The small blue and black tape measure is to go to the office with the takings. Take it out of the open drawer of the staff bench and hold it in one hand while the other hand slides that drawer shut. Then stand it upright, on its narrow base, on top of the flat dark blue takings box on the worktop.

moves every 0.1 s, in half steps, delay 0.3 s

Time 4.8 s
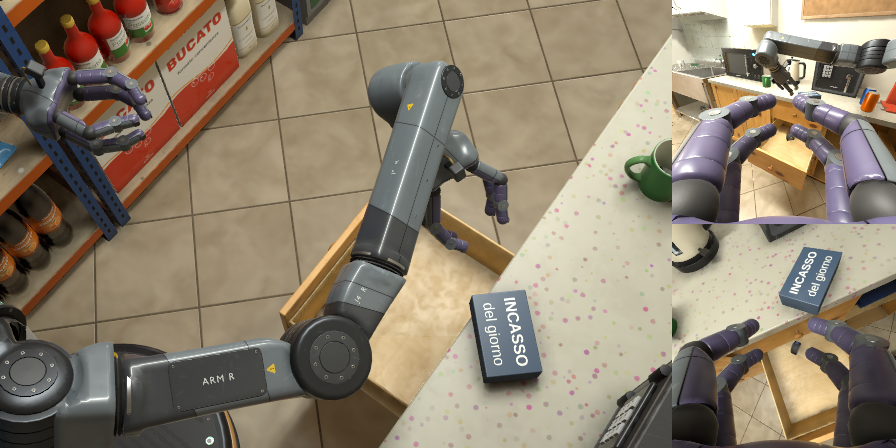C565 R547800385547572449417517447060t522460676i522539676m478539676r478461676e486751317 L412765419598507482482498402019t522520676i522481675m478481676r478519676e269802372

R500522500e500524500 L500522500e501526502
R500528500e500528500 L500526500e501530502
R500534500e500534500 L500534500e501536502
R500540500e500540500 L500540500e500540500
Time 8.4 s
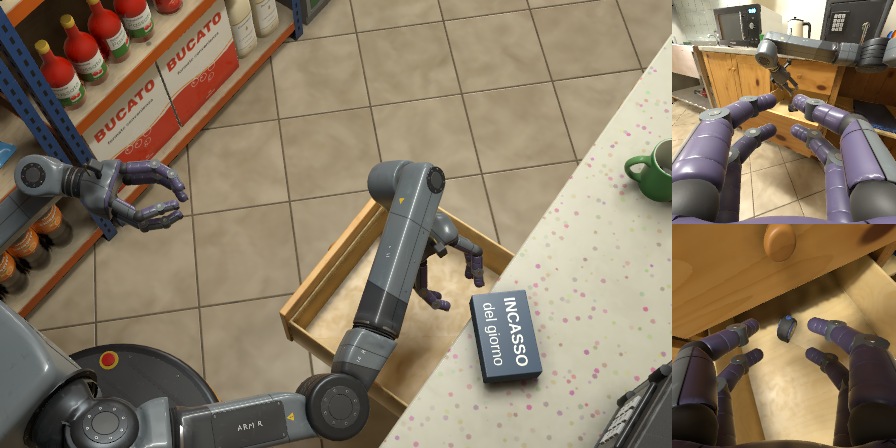C565 R547875386547572449417517447060t522460676i522539676m478539676r478461676e486823317 L412840419598507482482498402019t522520676i522481675m478481676r478519676e269874371

R500540500e500540500 L500540500e500540500
R500538500e500540500 L500540500e500540500
R499540498e500540500 L500540500e500540500
R497538499e500540500 L500538500e499540503
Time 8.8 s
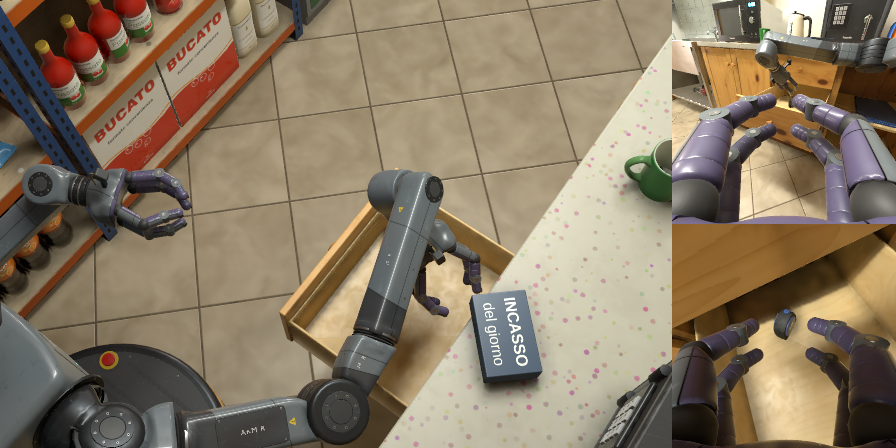C565 R547884386547572449417517447060t522460676i522539676m478539676r478461676e486832317 L412849419598507482482498402019t522520676i522481675m478481676r478519676e269883371

R500534500e500538500 L500534500e500540504
R500526500e501534502 L500526500e501540508
R500520500500502500500e500526500 L498520501e501530506
R500514500e500516500 L498514501e499516503
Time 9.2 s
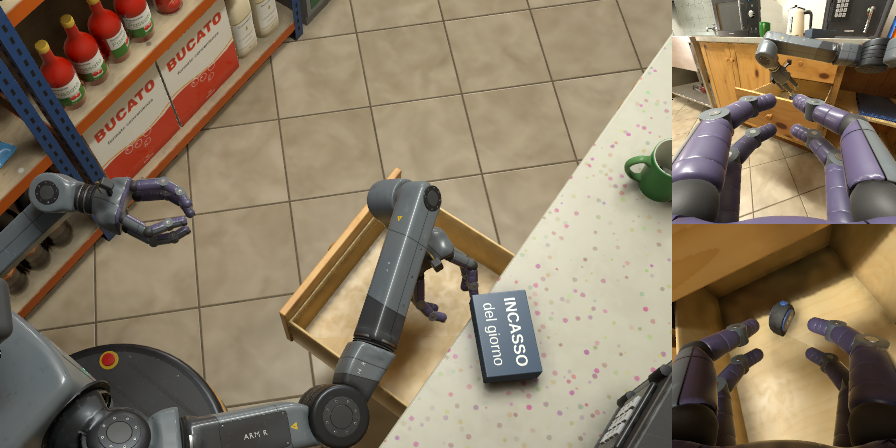C565 R546892386547572449417517447060t522460676i522539676m478539676r478461676e486841317 L412858419598507482482498402019t522520676i522481675m478481676r478519676e269892371

Le500506500
hold
hold
R502504499
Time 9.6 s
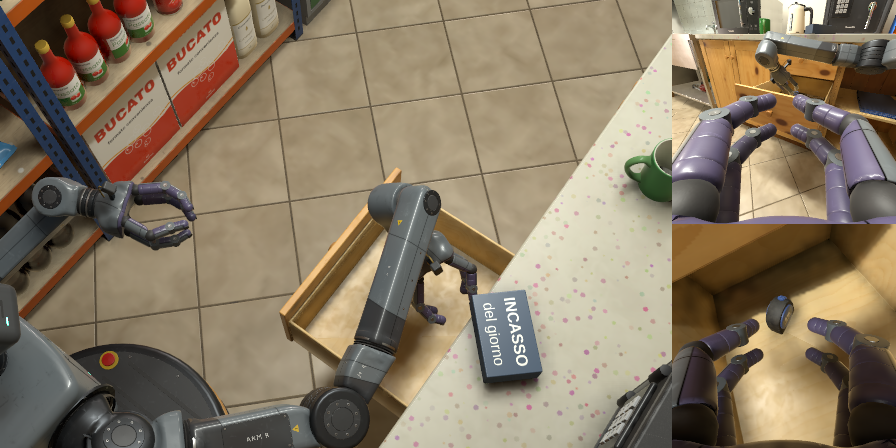C565 R547896386547572448416517448060t522460676i522539676m478539676r478461676e486847317 L411861419598507482482498402019t522520676i522481675m478481676r478519676e269899372

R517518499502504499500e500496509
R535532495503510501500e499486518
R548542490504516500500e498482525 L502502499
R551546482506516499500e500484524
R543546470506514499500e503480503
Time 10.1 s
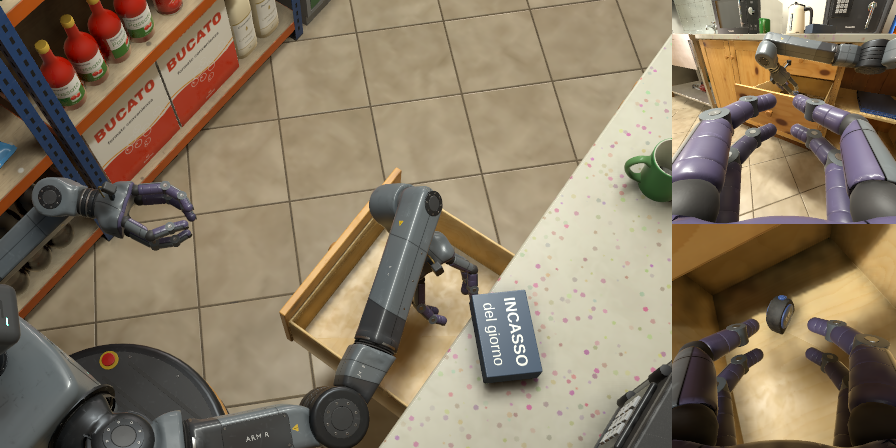C565 R548898385546572448416517449060t522460676i522539676m478539676r478461676e486847318 L411861419598507482482498402019t522520676i522481675m478481676r478519676e269899372

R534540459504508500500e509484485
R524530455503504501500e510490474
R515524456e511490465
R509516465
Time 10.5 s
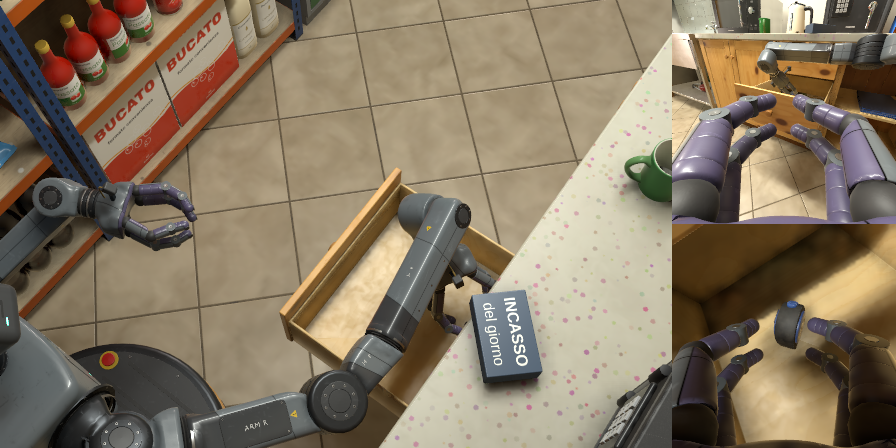C565 R558908381539574445410518460060t522460676i522539676m478539676r478461676e486843323 L412862419598507482482498402019t522520676i522481675m478481676r478519676e269899372

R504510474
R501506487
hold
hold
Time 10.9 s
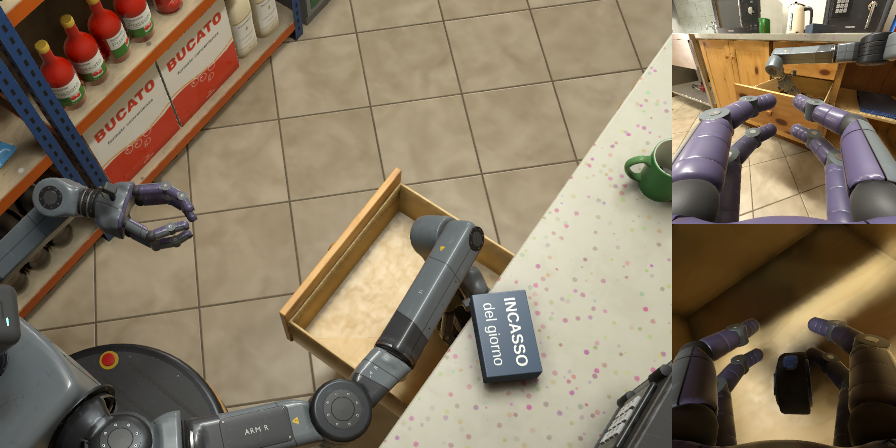C565 R562913372538574445409518462060t522460676i522540676m478540676r478461676e488841316 L412862419598507482482498402019t522520676i522481675m478481676r478519676e269899372

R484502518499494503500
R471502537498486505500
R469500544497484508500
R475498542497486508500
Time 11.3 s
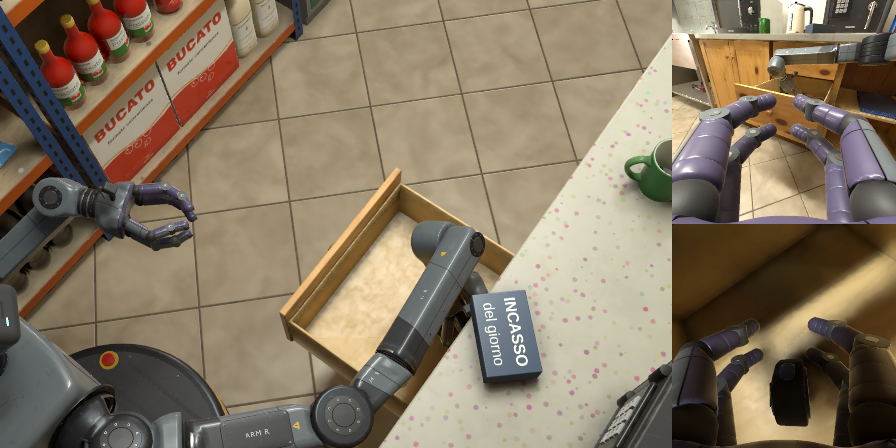C565 R562914370538574445409518462060t522460676i522540676m478540676r478461676e489841315 L412862419598507482482498402019t522520676i522481675m478481676r478519676e269899372

R482498534498488505500
R487498525497492503500
R493498514499496503500
hold
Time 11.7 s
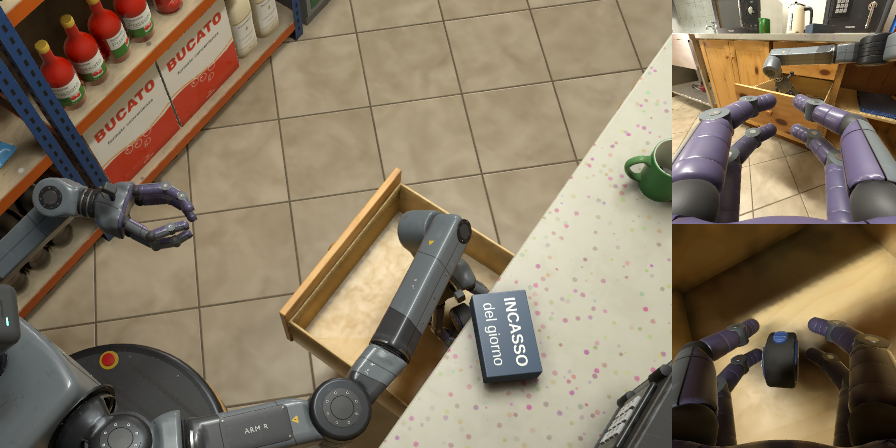C565 R556914379540575448413513452060t522460676i522540676m478540676r478461676e488841318 L412862419598507482482498402019t522520676i522481675m478481676r478519676e269899372

hold
R500500500
Rt500504500i500496500m500496500r500504500 Lt500497500i500502500m500502500r500498500
Rt500512500i500488500m500488500r500512500 Lt500495498i500506498m500507497r500493497
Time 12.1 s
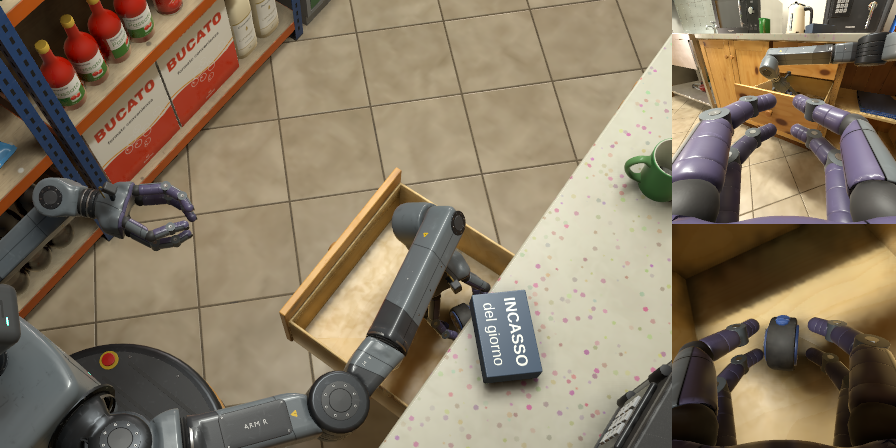C565 R555914383541576449415511449060t522460676i522540676m478540676r478461676e487841320 L412862419598507482482498402019t522520676i522481675m478481676r478519676e269899372

Rt500512500 Lt500498500i500502500m500502500r500498500
Rt500512500i500488500m500488500r500512500 Lt500495498i500507497m500508497r500492497
Rt500511500i500489500m500489500r500511500 Lt500501501i500499501m500498501r500502501
Rt500504499i500495499m500495499r500505499 Lt500496498i500506498m500506498r500494498
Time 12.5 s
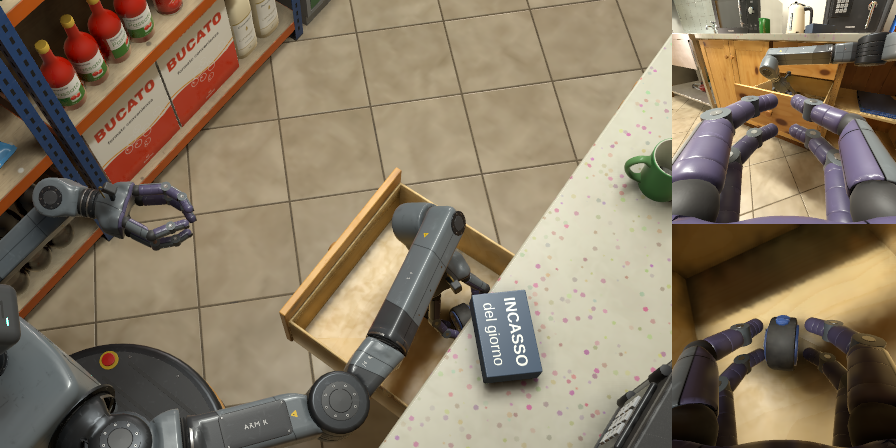C565 R555914383541576449415511449046t522468676i522533676m478533676r478467676e487841320 L412862419598507482482498402013t522516675i522484675m478485675r478515675e269899372

Rt500513495i500480493m500481493r500519493 Lt500502501i500497502m500496502r500504502
Rt500525488i500464482m500465482r500536482 Lt500502501
R500498500500498500500t500532484i500455475m500456475r500544475 L502500499
R503486503r500543476 L511508491502500505500
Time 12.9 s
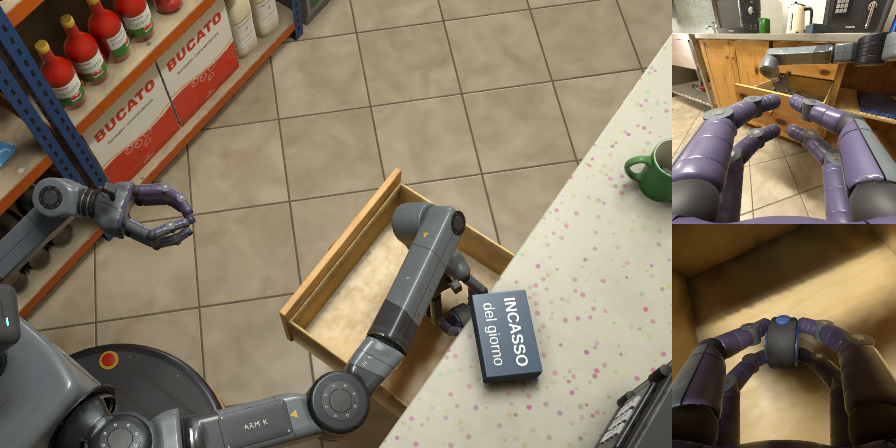C565 R555914383541576449415511449029t522476676i522525676m478524676r478476676e487841320 L412862419598507482482498402007t522514674i522487674m478488674r478512674e269899372

R508472508500496500500m500457476r500542477 L524516481502500510500
R510456513500494500500 L534522474504500514500
R513444514500492500500 L539526470505500517500
R517428519500488500500e507464501 L544528467505500522500e517500549
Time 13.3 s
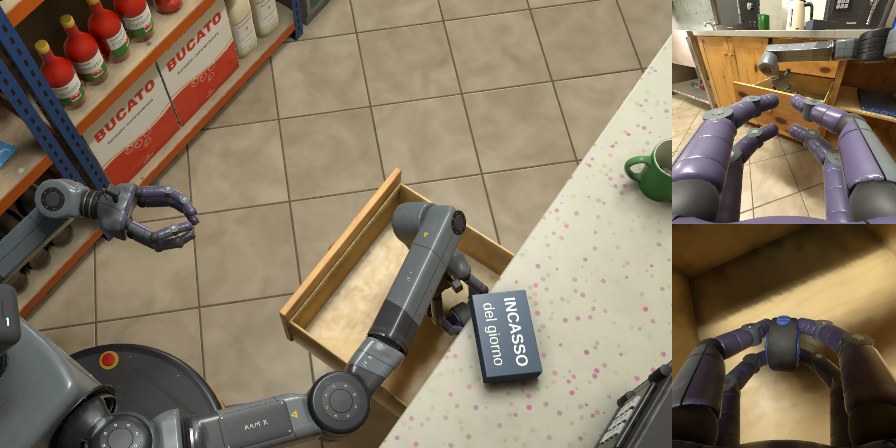C565 R555912383541576449415511448025t522479674i522523675m478523675r478478674e487841320 L414863417598510482482498402013t522516676i522484676m478484676r478516676e269899373

R519418524500484500500e506454504 L546530464505500522500e528504549
R519410529499482498500e506454504 L546530464505500522500e537506549
R517408529497480499500 L545532463506500524500e547510547
R515404528497478497500 L545530463506500524500e556512543
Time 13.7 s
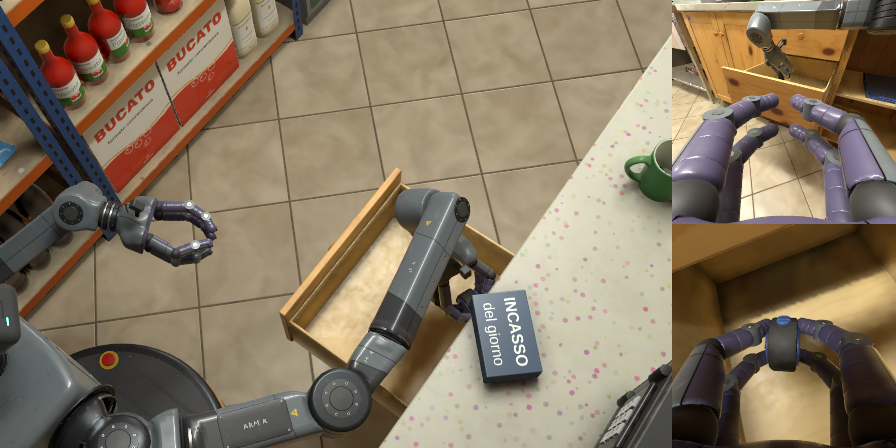C565 R559899387545576453420511441025t522479674i522523675m478523675r478478674e488836320 L423869411596524483483499402013t522516676i522484676m478484676r478516676e271899382

R513404529498478495500 L545530463506500524500e563512538
R509404529497476493500 L545530463506500524500e569510533
R501404528496476491500 L543530463506502524500e574510528
R496404526495476489500e502452490 L541530464506502524500e576508523
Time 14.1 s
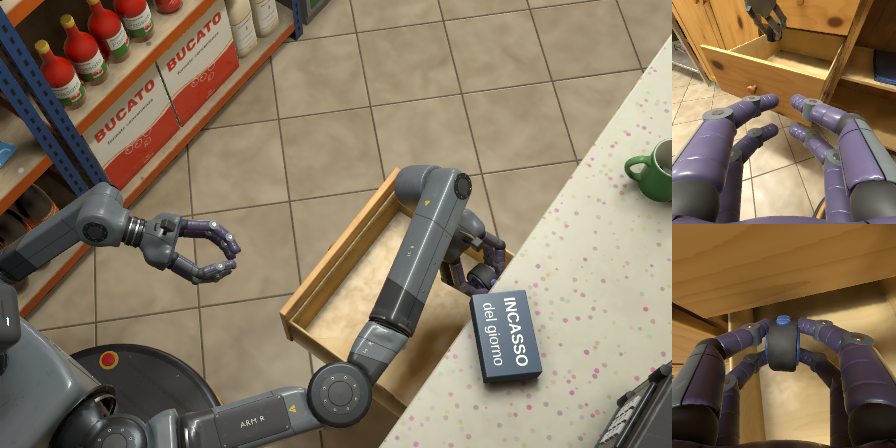C565 R563879393553574459431511429025t522479674i522523675m478523675r478478674e489826321 L433877403590540485483501401013t522516676i522484676m478484676r478516676e281901391

R493404523494478487500e501450488 L539530465504500524500e577504521
R488408516494480485500e502460484 L536526467503500523500e571502517
R483418512494482485500 L531522471504502520500e565500513
R483430510496484486500 L524520476505502515500e553500507
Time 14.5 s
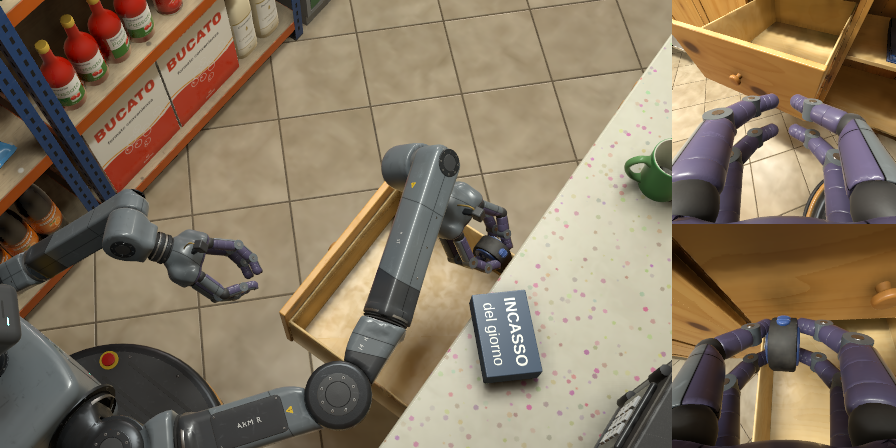C565 R564858400565569468446513417025t522479674i522523675m478523675r478478674e490818319 L443885395582556486482502402013t522516676i522484676m478484676r478516676e296903397

R483444505498488490500e501474487 L520516480503500512500
R490468502498496495500 L510508489
hold
L500500500501500502500
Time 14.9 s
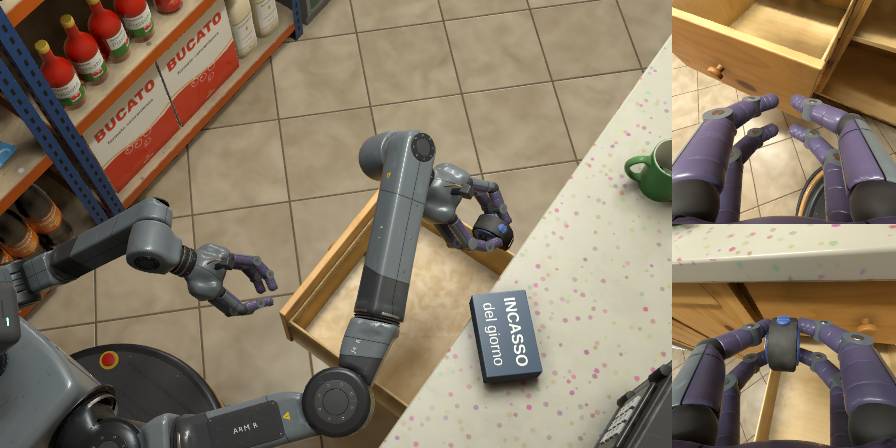C565 R561842403575561474458514411025t522479674i522523675m478523675r478478674e490810316 L448890389574566488481502402013t522516676i522484676m478484676r478516676e310904400

L500498500
hold
hold
hold
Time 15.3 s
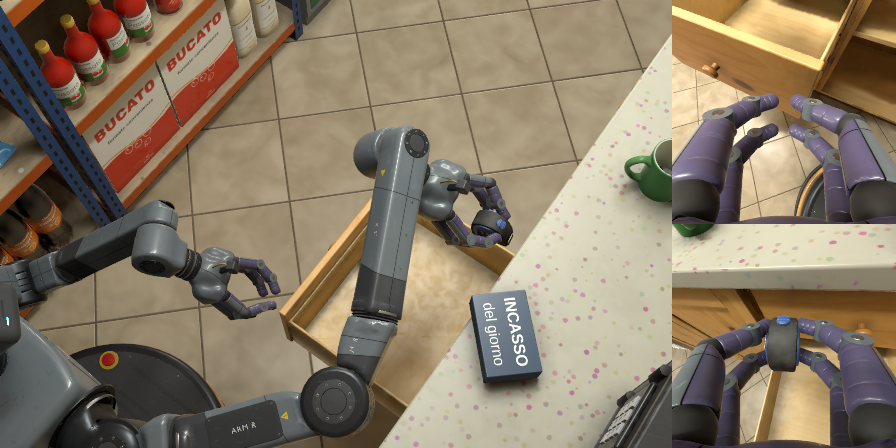C565 R560838403577559475460514410025t522479674i522523675m478523675r478478674e490808315 L450891388571569489482503402013t522516676i522484676m478484676r478516676e313904400

Le495494513
Le491484539
Le489476555
Le490472557
Le490468557
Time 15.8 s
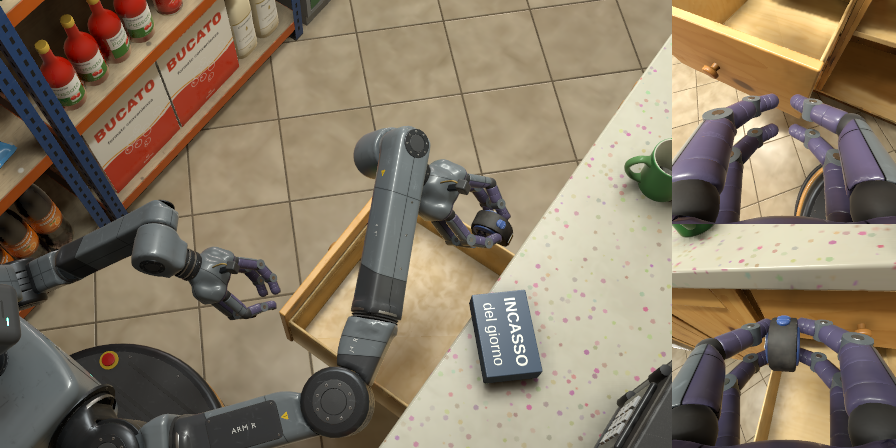C565 R560838403577559475460514410025t522479674i522523675m478523675r478478674e490808315 L450891388572569489482503402013t522516676i522484676m478484676r478516676e313903402

Le491466554
Le492466552
Le494464551
Le496462550
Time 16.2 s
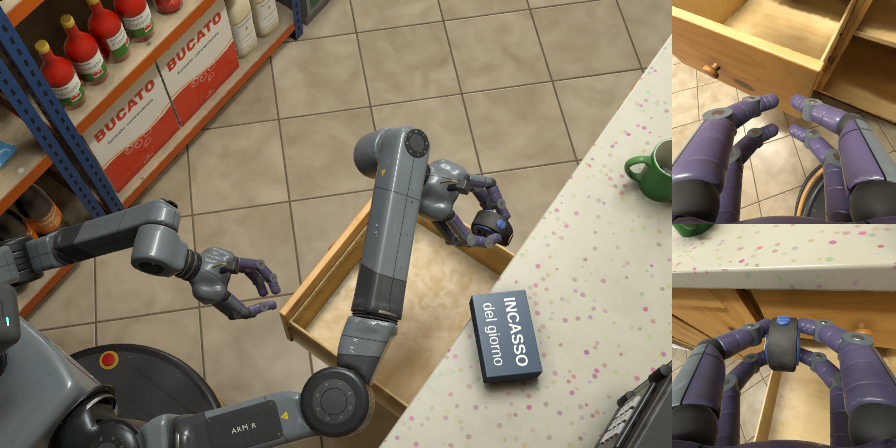C565 R560838403577559475460514410025t522479674i522523675m478523675r478478674e490808315 L450891388572569489482503402013t522516676i522484676m478484676r478516676e311897414

Ri500455474m500456476r500541478 Le495460548
Le495460544
Le496460541
Le498458540
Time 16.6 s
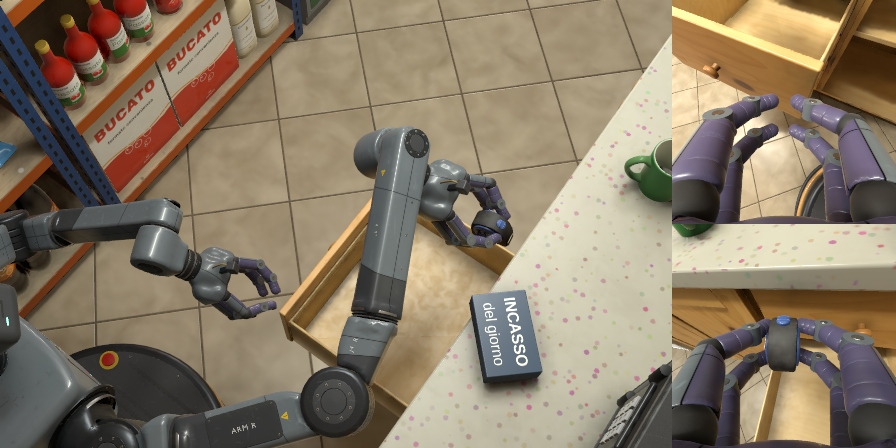C565 R560838403577559475460514410025t522479674i522523675m478523675r478478674e490808315 L450891388572569489482503402013t522516676i522484676m478484676r478516676e310889425

Le500456539
Le501456537
Le500456535
Le501456532
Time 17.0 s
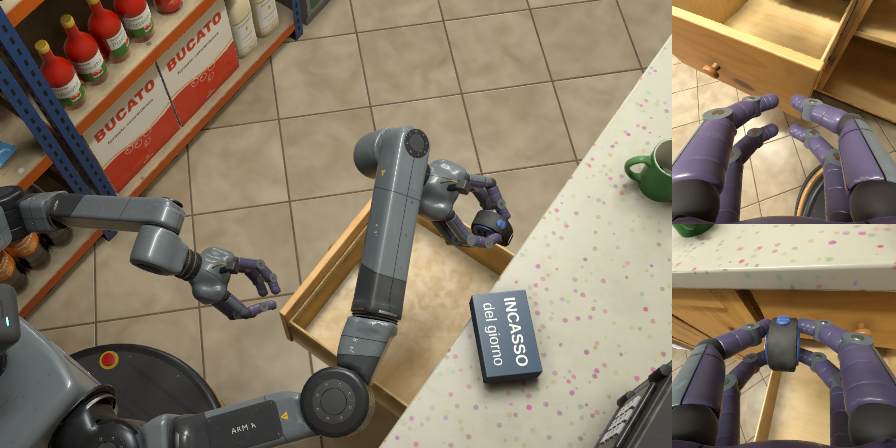C565 R560838403577559475460514410025t522479674i522523675m478523675r478478674e490808315 L450891388572569489482503402013t522516676i522484676m478484676r478516676e310880434

L511498491e516462526
L524498481497502499500e533480511
L535500471498502496500
L544500467499504494500
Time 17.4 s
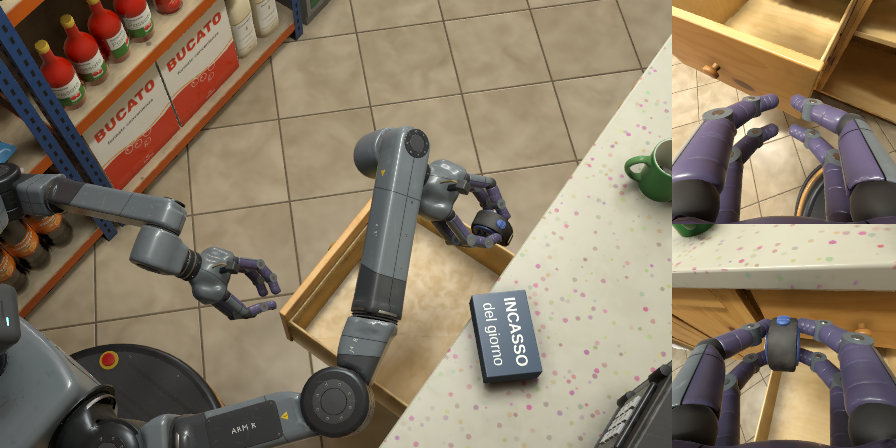C565 R560838403577559475460514410025t522479674i522523675m478523675r478478674e490808315 L450891388572569489482503402013t522516676i522484676m478484676r478516676e310870442

L558498459500506489500
L570500451499506487500t502506503
R499500498 L578500444500508485500t502507503
L583500441499508483500t502508503
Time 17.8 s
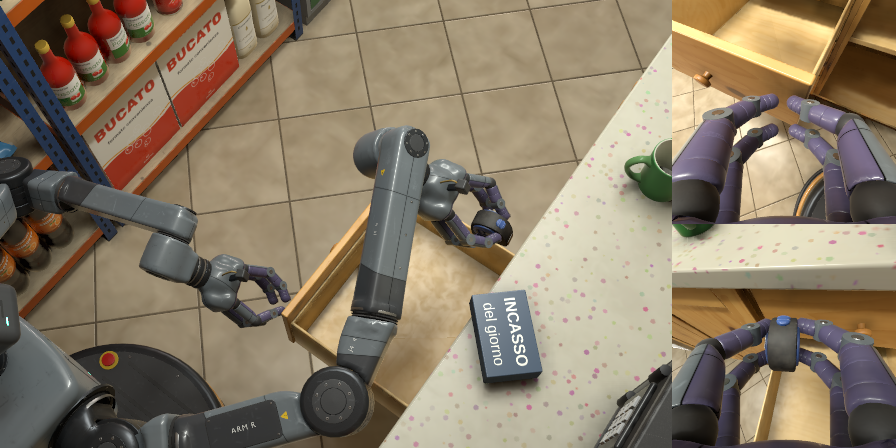C565 R560838403577559475460514410025t522479674i522523675m478523675r478478674e490808315 L456891383573567487480503402009t521512674i522484676m478484676r478516676e318869442

L586500438499508483500t502509504
R502498499 L586500438498508481500t503509504
L585498436498508481500t503509504e565520454
L585498436498510481500t502509504e564518452
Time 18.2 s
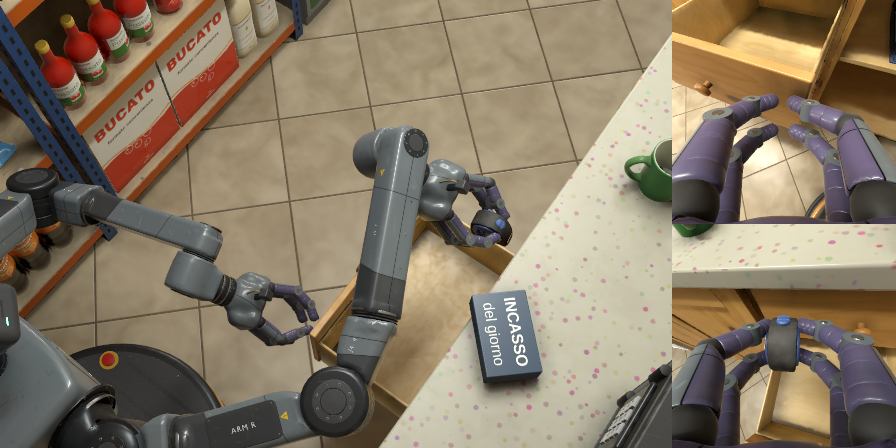C565 R560838403577559475460514410025t522479674i522523675m478523675r478478674e490808315 L472892372578560482475504403009t521512674i522484676m478484676r478516676e331873437

L585496436496510482500t502510504
L585496434496508482500
L584496432498508481500t502510503
L585496434499508483500
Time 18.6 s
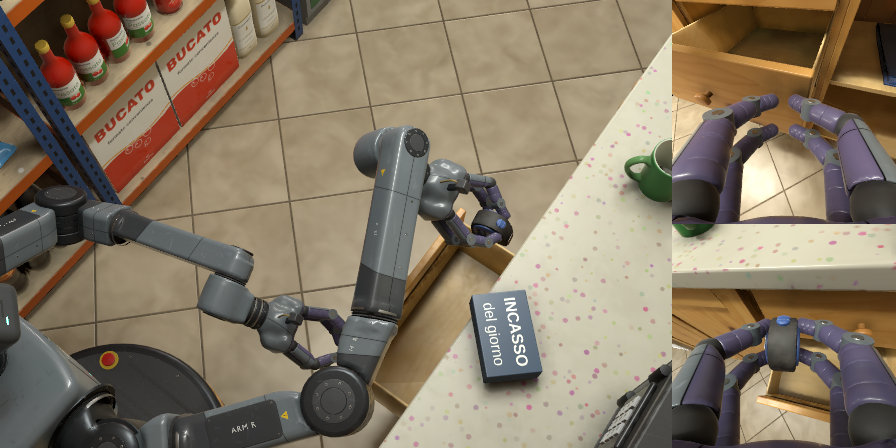C565 R560838403577559475460514410025t522479674i522523675m478523675r478478674e490808315 L490892360584549477470507405011t522514675i522484676m478484676r478516676e345876429

L581496436497508484500t502510503
L575496438497508484500t501511503
L567496444498506486500
L559494450498504490500
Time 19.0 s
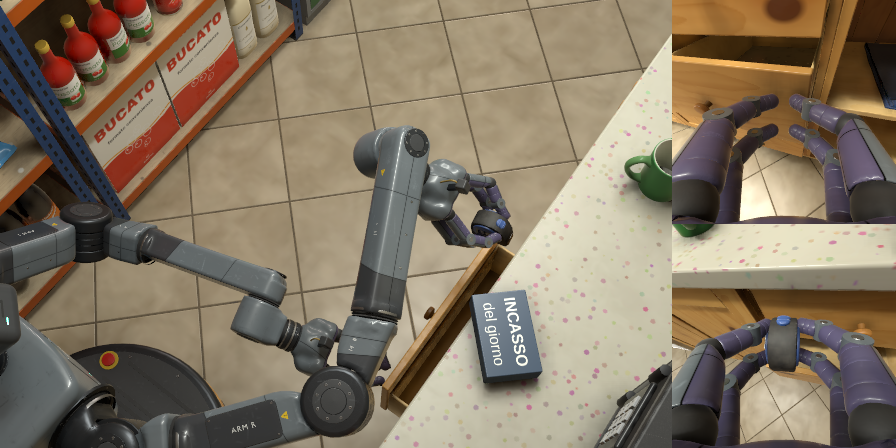C565 R560838403577559475460514410025t522479674i522523675m478523675r478478674e490808315 L508893347587539471465509407012t523515676i522484676m478484676r478516676e358876419

L550494456499504494500
L542492462
L532492468
L530492474t501513505
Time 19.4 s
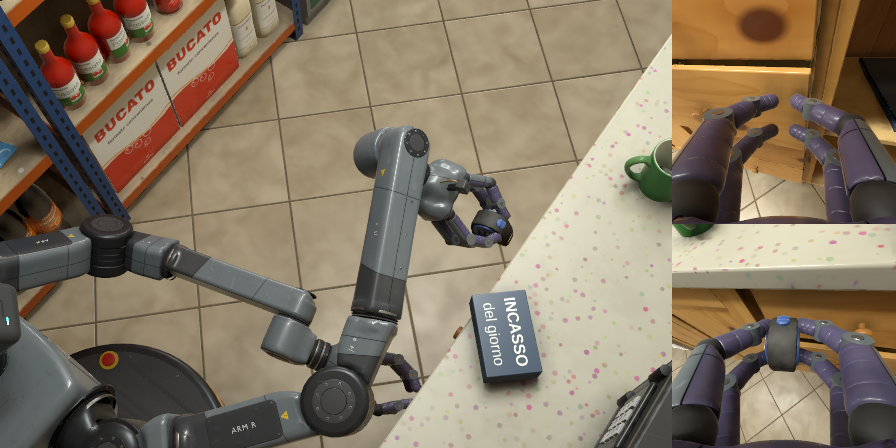C565 R560838403577559475460514410025t522479674i522523675m478523675r478478674e490808315 L523893337589530467462511408013t523516676i522484676m478484676r478516676e370872409

L531492475t501515506
R503502497 L529492481t502517508
R503502497 L511492495t502519509
L487492515t503521509
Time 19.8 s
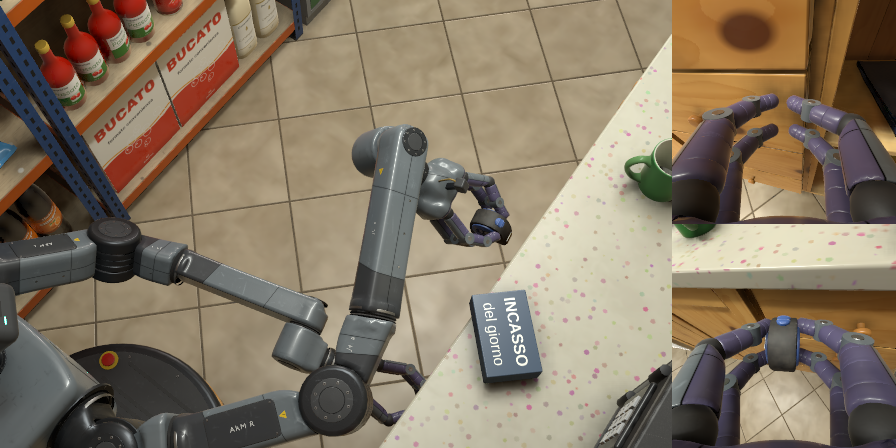C565 R559838403577559475460514410025t522479674i522523675m478523675r478478674e490808315 L527893332589528465460512409008t521511672i522484676m478484676r478516676e375868406

L457492530501496508500t503519507
L431494546501492513500e437542537
R496496502 L428496554502492514500t499492498e436536537
R497498503 L436498548503494512500t498487496e446522537
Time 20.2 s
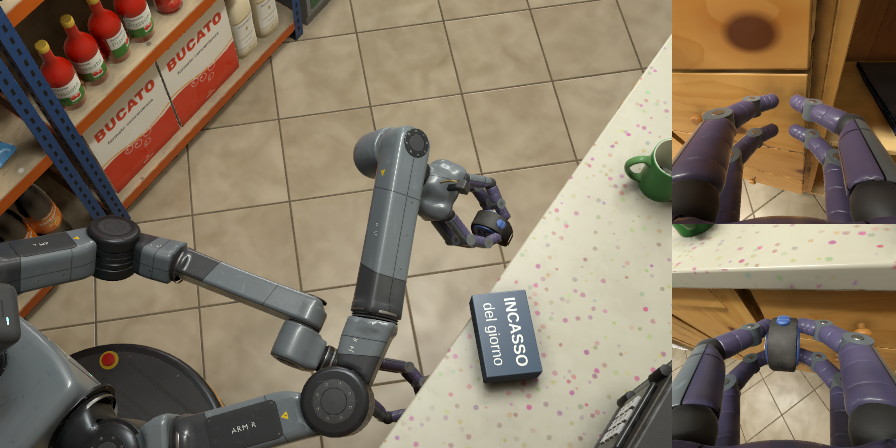C565 R560838403576559475459514410025t522479674i522523675m478523675r478478674e490808315 L526893334589528465460512409017t523521677i522484676m478484676r478516676e373869408

R499498503 L461498530501496508500t498487496
Rt500529486r500541479 L486498513
hold
hold
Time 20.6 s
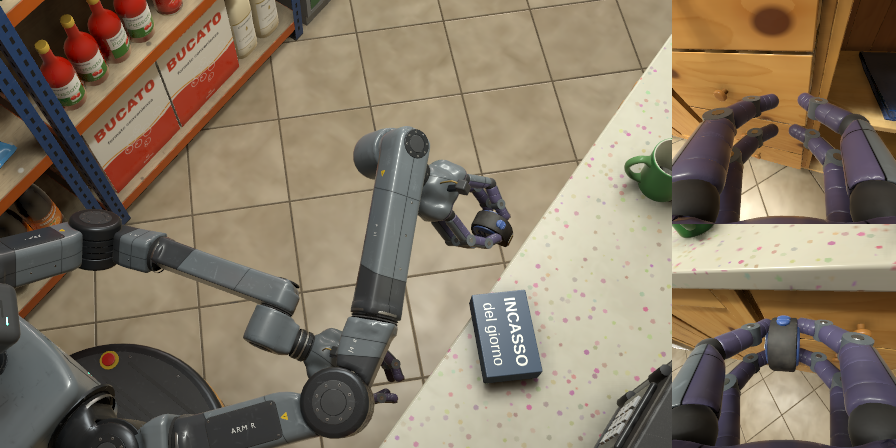C565 R560838403577559475460514410025t522479674i522523675m478523675r478478674e490808315 L511892344588536469464510407020t523523678i522484676m478484676r478516676e361876416

R501498497
R499494498 L499496498
R499484498e500486496 L499486498e499488498
R497472499e501472497 L498474501e499474498
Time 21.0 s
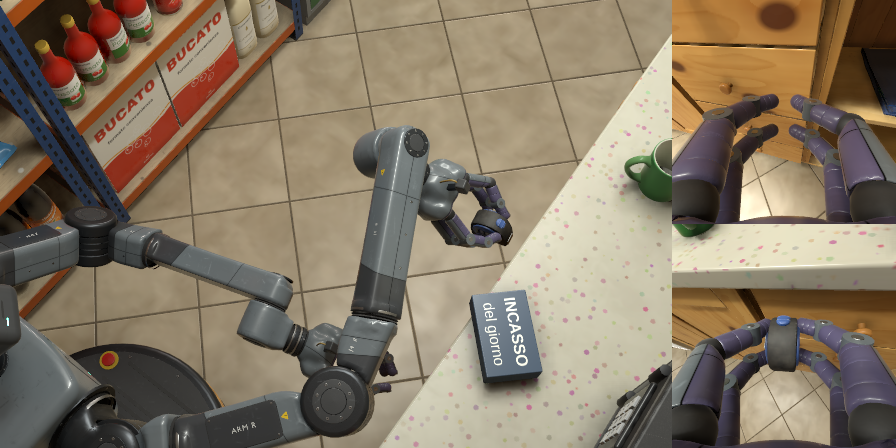C565 R560838403577559475460514410025t522479674i522523675m478523675r478478674e490808315 L510892345588537470464509407014t522517676i522484676m478484676r478516676e359876418

R497462499e501464497 L498464501e500462500
R498456501e499460498 L498458501e500458500
R498448501e499454498 L500450500e503454501
R498446501e499452498 L499448498e503454501
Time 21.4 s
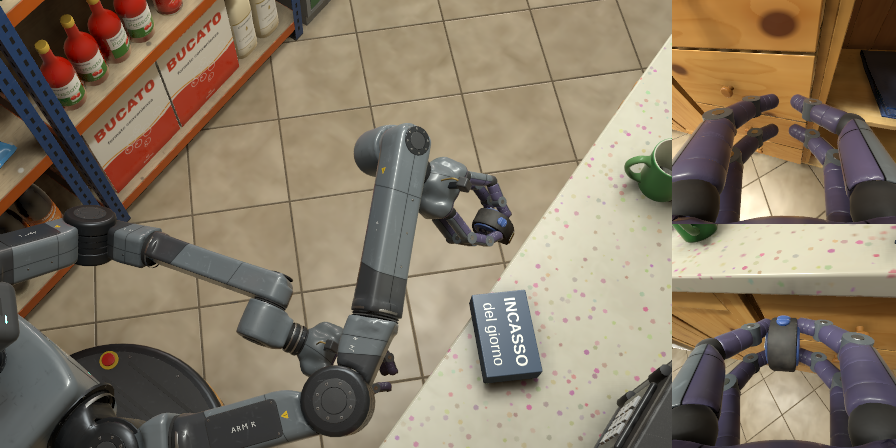C565 R560835403577559475460514410025t522479674i522523675m478523675r478478674e490805315 L510889345588537470464509407013t522517676i522484676m478484676r478516676e359873417

R498448501e499454498 L499450498e503456501
R500454500e499458498 L500456500e500458500
R500458500e501458497 L498458501e500458500
R500456500e501456497 L498458501e500458500
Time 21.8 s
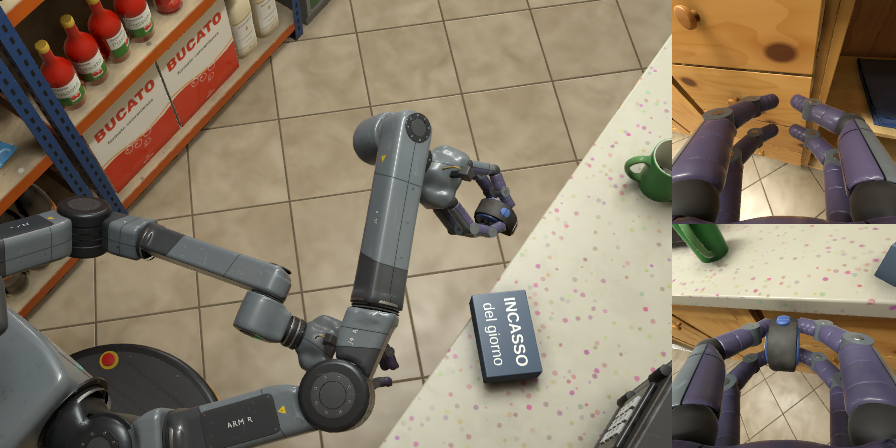C565 R560825403577559475460514410025t522479674i522523675m478523675r478478674e490795315 L510878345588537470464509407013t522517676i522484676m478484676r478516676e359864418

R498454501e501458497 L498456501e500458500
R498454501e501458497 L500456500e502458499
R497456499e501458497 L500458500e502458499
R497456499e501458497 L500458500e500458500
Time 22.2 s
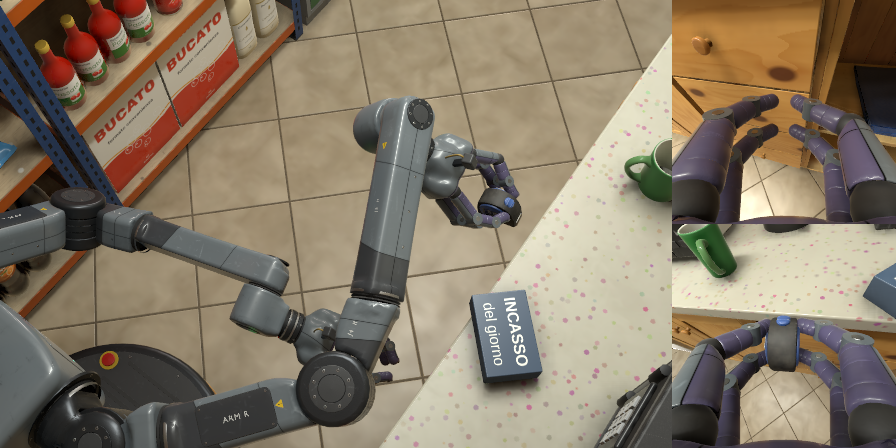C565 R560815403577559475460514410025t522479674i522523675m478523675r478478674e490786315 L509869345588537470464509407013t522517676i522484676m478484676r478516676e359854418

R498456501e501456497 L498458501e500458500
R498456501e499456498 L498456501e500458500
R498458501e501458497 L499460498e500458500
R500456500e501458497 L499458498e502458499
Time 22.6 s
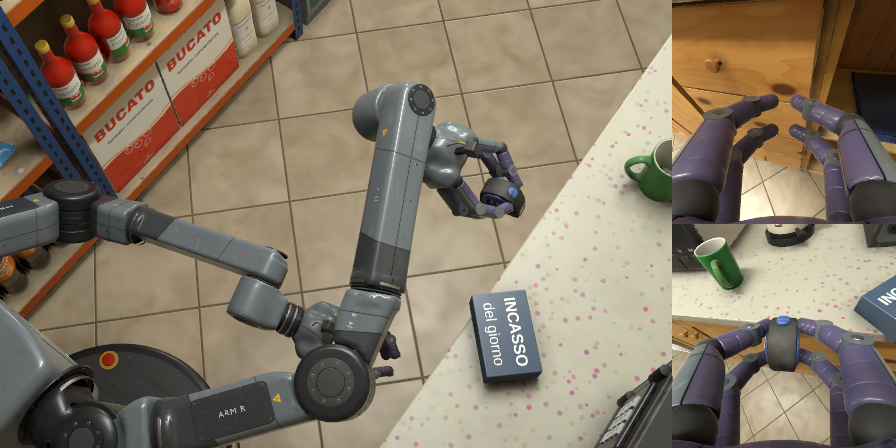C565 R560805403577559475460514410025t522479674i522523675m478523675r478478674e490777315 L510859345588537470464509407013t522517676i522484676m478484676r478516676e359845418

R500456500e501458497 L500458500e500458500
R498456501e501458497 L498456501e500458500
R498460501e501458497 L498460501e500458500
R497468499e501460497 L500470500e499462498
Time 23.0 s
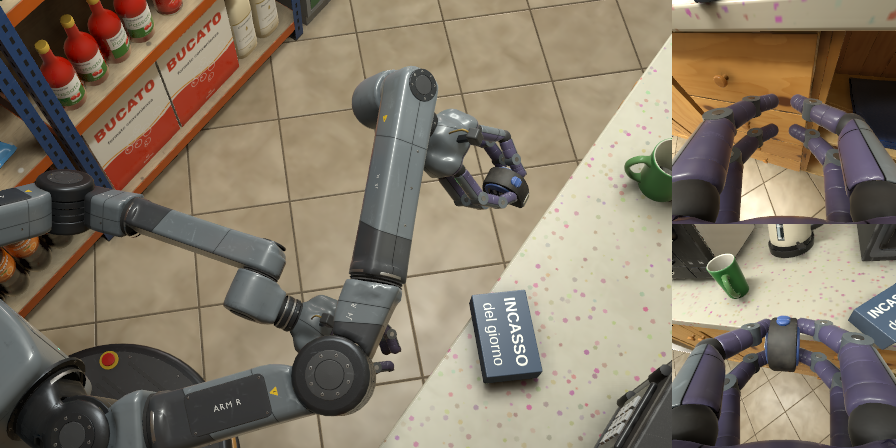C565 R560796403577559475460514410025t522479674i522523675m478523675r478478674e490767315 L510850345588537470464509407013t522517676i522484676m478484676r478516676e359835418

R497478499e501474497 L500482500e499474498
R500490500
hold
hold
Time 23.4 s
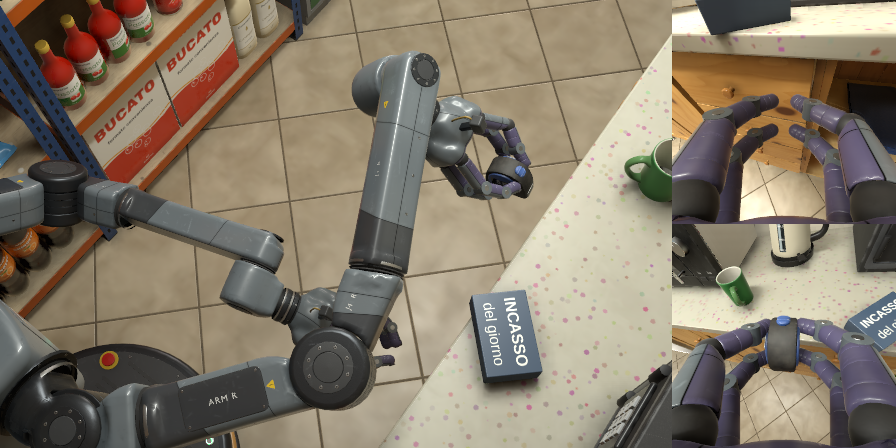C565 R560788403577559475460514410025t522479674i522523675m478523675r478478674e490758315 L510842345588537470464509407013t522517676i522484676m478484676r478516676e359826418

hold
hold
R497496479500498500500
R497496458501498502500
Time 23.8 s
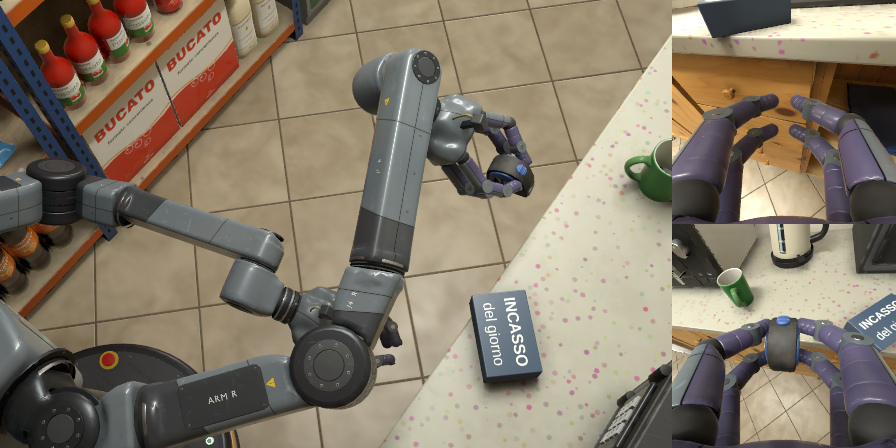C565 R560787403576559475460514410025t522479674i522523675m478523675r478478674e490757315 L510841345588538470464509407013t522517676i522484676m478484676r478516676e359825417

R497496440502498504500 L499498498
R499496433502498505500
R499498424502500505500
R497498418501500506500i500454473r500540480
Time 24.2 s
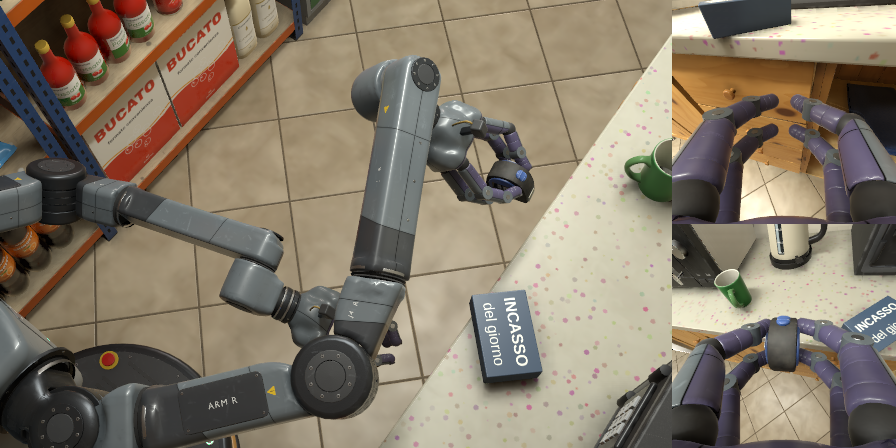C565 R560787399577560476460514409025t522479674i522523675m478523675r478478674e491757310 L510841346588537470464509407013t522517676i522484676m478484676r478516676e359825417

R497500414501500508500
R499500413501500508500
R497500414501498508500
R495502415501500508500
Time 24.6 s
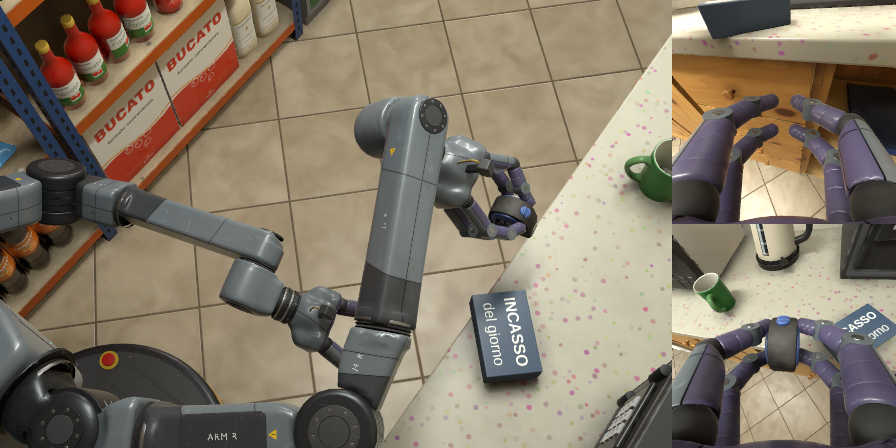C565 R559787382574563478461514409025t522479675i522523675m478523675r478478674e492759293 L509841345588537470464509407013t522517676i522484676m478484676r478516676e359825417

R495508415501500508500
R496514417501500508500
R497522425502500510500
R497528440502500510500
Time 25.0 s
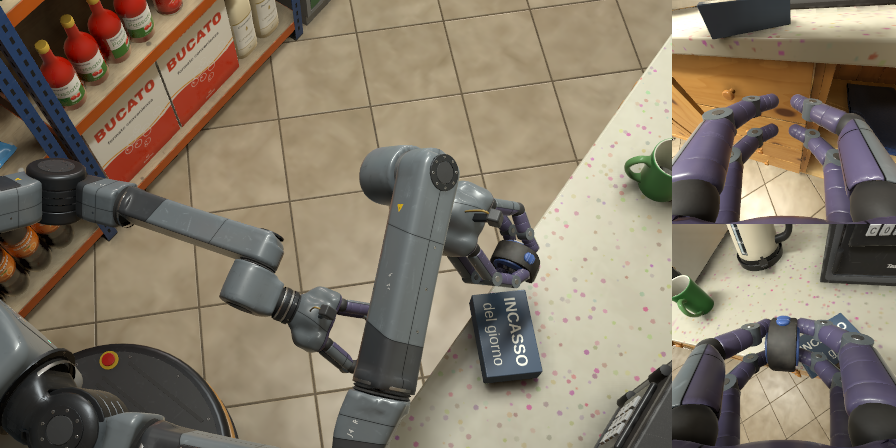C565 R559788363571568480461513409025t522479675i522523675m478523675r478478674e489762274 L510841345588537470464509407013t522517676i522484676m478484676r478516676e359825417

R497536460501502508500
R498542477501502508500
R500540489501500506500
R500530496
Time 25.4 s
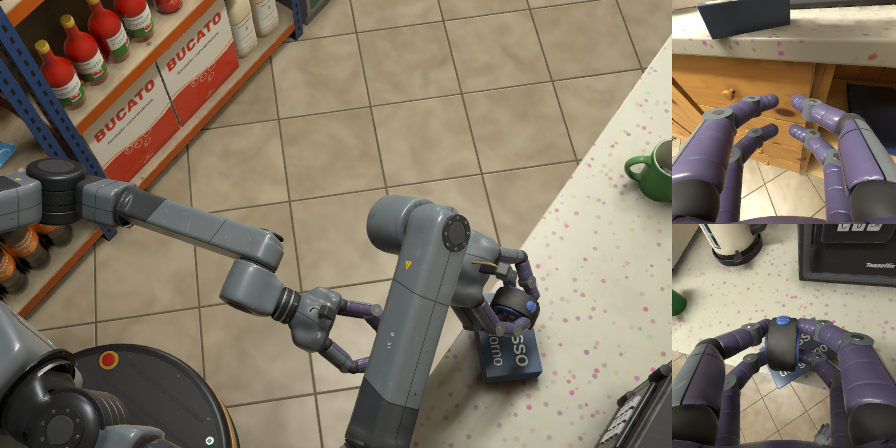C565 R558793347566572482461512409025t522479675i522523675m478523675r478478674e483766259 L509841345588537470464509407013t522517676i522484676m478484676r478516676e359825417

R498520501
R498512501
R498504501
hold
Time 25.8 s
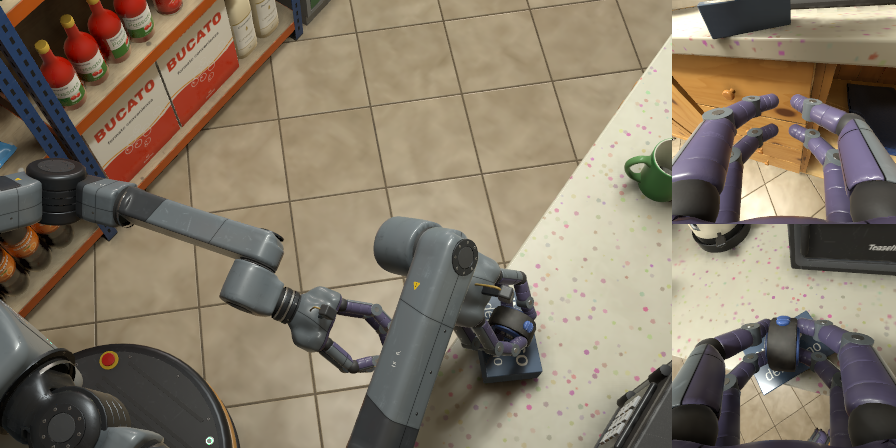C565 R558802343563575482460512409025t522479675i522523675m478523675r478478674e482767256 L510841345588537470464509407013t522517676i522484676m478484676r478516676e359825417

hold
hold
hold
R498496501
hold
